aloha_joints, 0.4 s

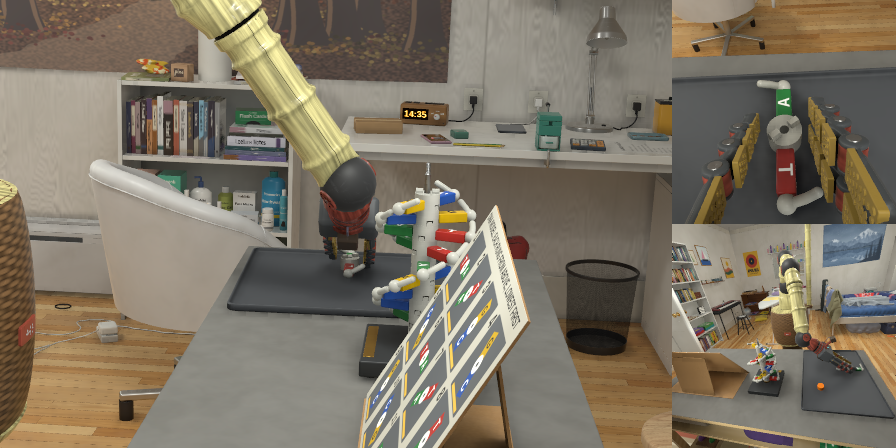R joints -15 32 64 48 77 54 45, 627 386 37, -1 81 -58, 100 0 -1, 44. Torso joints 293. Camera 696 -1428 527, -5 97 -24, 100 6 3
[-0.260, 0.555, 1.113, 0.842, 1.348, 0.940, 0.789, 0.34, 0.293]

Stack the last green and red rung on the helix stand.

[-0.257, 0.552, 1.136, 0.813, 1.346, 0.949, 0.796, 0.01, 0.293]
